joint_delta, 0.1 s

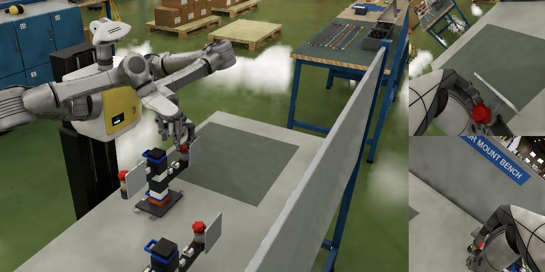R joints 106 88 -75 128 88 -79 66, 564 -279 357, 0 0 -100, 100 0 0, 11, tips 15 32 134, 17 70 135, 7 47 80, -11 44 71. L joints 107 29 -80 123 111 -102 -164, 441 -23 155, -3 -17 -98, -14 -97 17, 32, tips 14 -26 134, 26 -75 135, 6 -73 135, -11 -47 60. Torso joints 618. Base. Camera 1157 -1096 940, -44 75 -50, 86 51 1

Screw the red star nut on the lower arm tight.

R500500500500500500500499t500500500i500499500m500499500r500500500 L500500499500500503510501t500501500i500499500m500499500r500500500 B500500500
